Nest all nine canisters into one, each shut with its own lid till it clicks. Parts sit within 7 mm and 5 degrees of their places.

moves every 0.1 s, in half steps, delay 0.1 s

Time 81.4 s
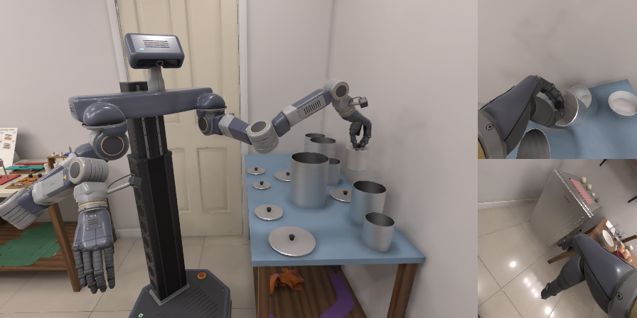C519 R418608372500600500540500408096t515488623i521606624m504606625r487607622l472604602e338590413 L611570481501600498405501468012t515468623i523441625m506441624r490457556l478458551e517553463

L525550428498534499500
L526552426498536499500e502512504
L528554428500536500500e511504509
L528554432500532500500t499485496i499507498
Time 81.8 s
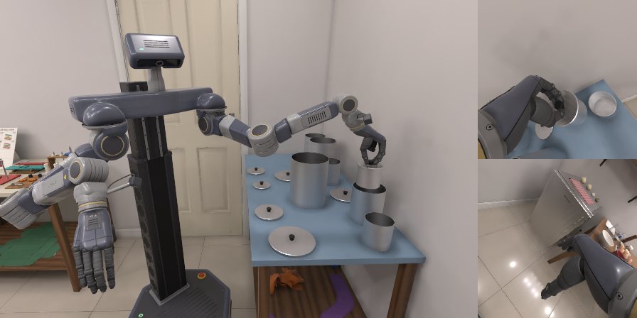C519 R418608372500600500540500408096t515488623i521606624m504606625r487607622l472604602e338590413 L617582465500600498400500495012t515468623i523441625m506441624r490457556l478458551e517557463

L523554439498530499500
L517548452498524499500
L513540465498518499500
L510530478498512499500
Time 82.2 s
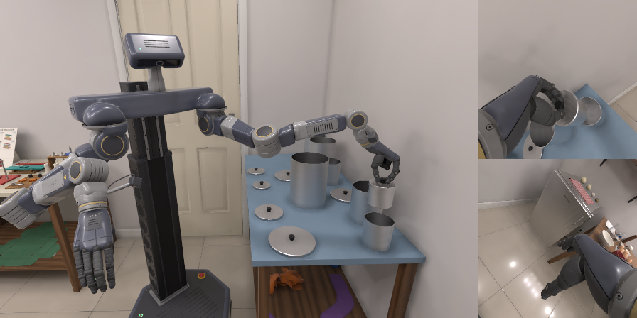C519 R418608372500600500540500408096t515488623i521606624m504606625r487607622l472604602e338590413 L622594452500600498401500515012t514468624i524441625m507440625r490457556l478458551e520559466

L505520489498506499500
L501510496
L497506501
Lt501484495i499506498m499508496
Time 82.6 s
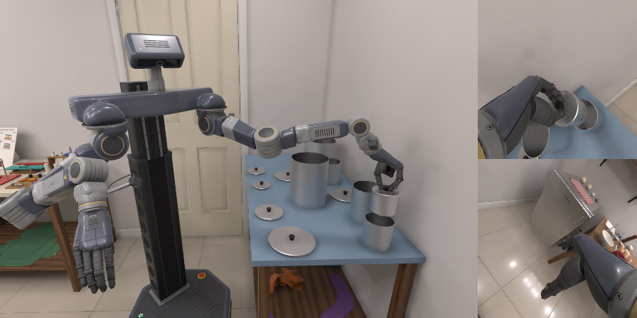C519 R418608372500600500540500408096t515488623i521606624m504606625r487607622l472604602e338590413 L623598449500600497402501519012t514468624i524441625m507440625r490457556l478458551e522560468

L499500502
hold
hold
L498496503
hold
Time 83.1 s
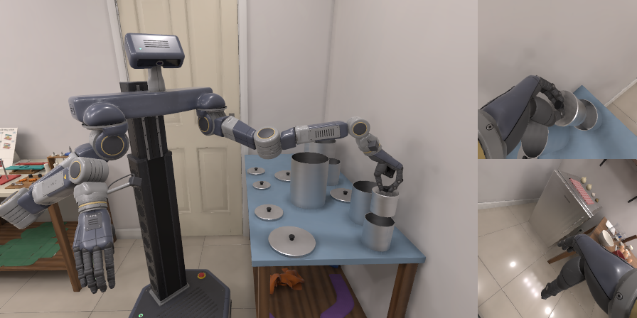C519 R418608372500600500540500408096t515488623i521606624m504606625r487607622l472604602e338590413 L623599449500600497402501519011t514468624i524441625m506441624r490457556l478458551e522561468

hold
L494500498
L489502495501502498500
L487506494
L488508492501500498500
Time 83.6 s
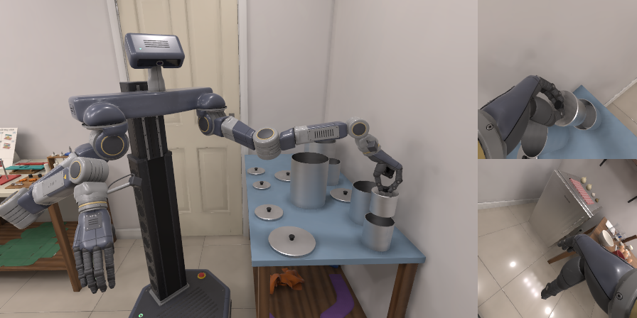C519 R418608372500600500540500408096t515488623i521606624m504606625r487607622l472604602e338590413 L622599449500600497402501520011t514468624i524441625m506441624r490457556l478458551e520561467

L489512495
L492518497
L497528501
L499538502
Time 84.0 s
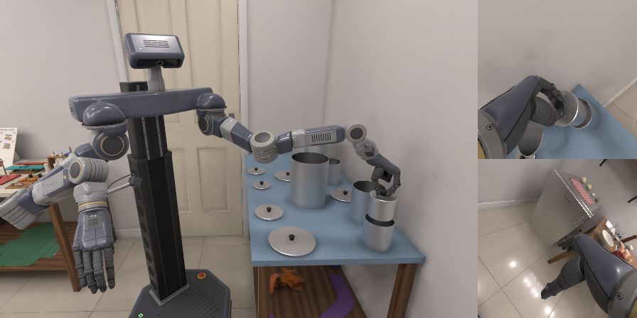C519 R418608372500600500540500408096t515488623i521606624m504606625r487607622l472604602e338590413 L620602447501600498402501520011t514468624i524441625m506441624r490457556l478458551e518564465

L498552503t502484495e493522503
L498562503e495526504
L499566502e498530511
L499562502e500528512
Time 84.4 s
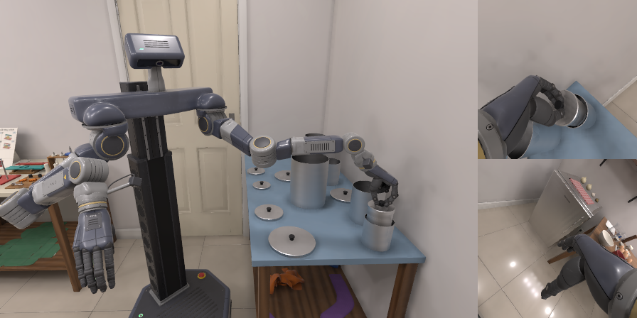C519 R418608372500600500540500408096t515488623i521606624m504606625r487607622l472604602e338590413 L620614447501600498402501520011t515467624i524441625m506441624r490457556l478458551e517569466

L498554503e501524510
L498546503e501520510
L499536502i498508497m500507497
L499526502
